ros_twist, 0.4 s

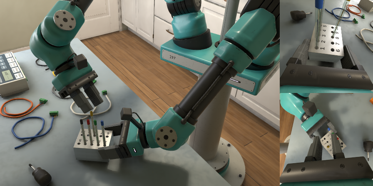R 775 -2 168, -2 69 -72, 100 2 -1, 26. L 763 30 43, 54 -79 -31, -83 -56 0, 75. Camera 1120 450 606, -62 -52 -59, -64 77 0

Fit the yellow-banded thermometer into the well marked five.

right_twist: {linear: {x: 0.000, y: -0.002, z: -0.016}, angular: {x: 0.00, y: -0.01, z: 0.00}}
right_gripper: {position: 0.019}
left_twist: {linear: {x: 0.000, y: 0.000, z: 0.000}, angular: {x: 0.00, y: 0.00, z: 0.00}}
left_gripper: {position: 0.065}
